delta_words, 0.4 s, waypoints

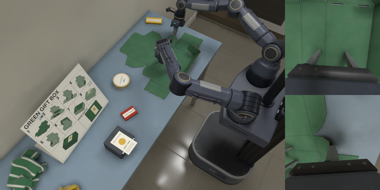R 218 1248 1266, -14 96 -23, 50 27 82, 0. L 146 1267 1029, 14 97 22, 83 0 -55, 78. Base. Camera 1284, 0 85 53, 100 0 0

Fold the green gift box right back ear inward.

R left 21 up 24 near 35 tipaway 3 tipright 2 open 1 L right 4 down 15 tipaway 0 open 2 B500500500
